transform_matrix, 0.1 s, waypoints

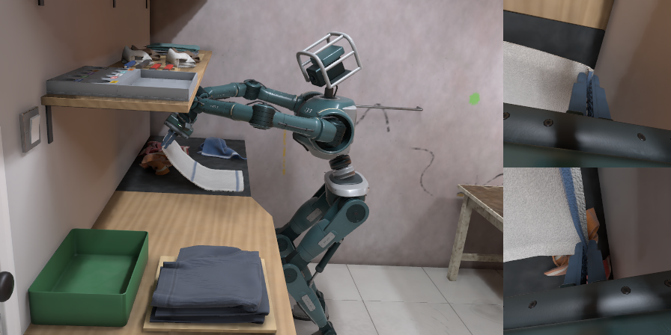R 703 -79 986, 57 0 -82, 82 0 57, 4. L 704 162 989, 57 0 -82, 82 0 57, 4. Base. Camera 475 2026 1516, -6 -95 -31, -100 5 6
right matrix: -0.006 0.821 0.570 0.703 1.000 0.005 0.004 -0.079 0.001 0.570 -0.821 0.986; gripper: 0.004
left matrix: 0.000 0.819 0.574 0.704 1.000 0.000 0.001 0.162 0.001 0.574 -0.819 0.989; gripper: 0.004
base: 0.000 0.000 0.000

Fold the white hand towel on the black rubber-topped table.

right matrix: -0.006 0.820 0.573 0.631 1.000 0.004 0.004 -0.084 0.001 0.573 -0.820 0.989; gripper: 0.000
left matrix: -0.001 0.822 0.570 0.633 1.000 -0.002 0.005 0.156 0.005 0.570 -0.822 0.991; gripper: 0.000
